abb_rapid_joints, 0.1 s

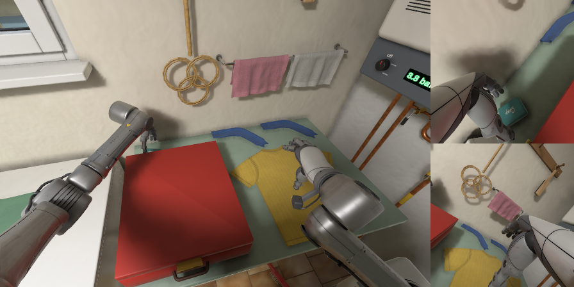R joints 6 38 -30 143 -11 -75 48, 529 -230 242, 50 3 -87, 86 5 50, 104, tips 9 -10 133, 25 112 135, 7 113 135, -11 113 131. L joints 45 28 -27 66 34 -70 20, 792 299 87, -14 1 -99, -99 7 14, 81, tips 11 -3 134, 25 -100 136, 6 -99 135, -11 -101 131. Torso joints 849. Base. Head 0 43. Camera 138 0 703, 73 0 -68, 0 -100 0
T_ROB_R: MoveAbsJ [5.8,37.5,-30.3,143.0,-10.7,-74.8,47.9], vmax, fine, tool0;
T_ROB_R: g_MoveTo 103.7;
T_ROB_R: Set_thumb [8.8,-10.0,133.1];
T_ROB_R: Set_index [24.9,112.3,134.9];
T_ROB_R: Set_middle [6.5,112.7,135.3];
T_ROB_R: Set_ring [-11.4,113.1,131.3];
T_ROB_L: MoveAbsJ [45.3,28.4,-27.0,65.7,34.1,-69.9,19.7], vmax, fine, tool0;
T_ROB_L: g_MoveTo 80.9;
T_ROB_L: Set_thumb [10.7,-2.6,134.2];
T_ROB_L: Set_index [24.8,-100.4,135.7];
T_ROB_L: Set_middle [6.4,-99.1,135.3];
T_ROB_L: Set_ring [-11.3,-100.5,131.3];
Set_torso [849.0];
Set_base [0.0,0.0,0.0];
Set_head [0.0,43.0];

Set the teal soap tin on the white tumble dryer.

T_ROB_R: Set_thumb [8.8,-9.9,133.1];
T_ROB_R: Set_index [24.9,112.2,134.9];
T_ROB_R: Set_middle [6.5,112.7,135.4];
T_ROB_R: Set_ring [-11.4,113.0,131.4];
T_ROB_L: MoveAbsJ [44.7,27.3,-27.6,63.0,33.3,-66.7,19.2], vmax, fine, tool0;
T_ROB_L: g_MoveTo 81.4;
T_ROB_L: Set_thumb [10.3,-2.5,133.8];
T_ROB_L: Set_index [24.7,-100.2,135.8];
T_ROB_L: Set_middle [6.4,-99.0,135.3];
T_ROB_L: Set_ring [-11.3,-100.3,131.3];
Set_base [0.0,-0.1,0.0];
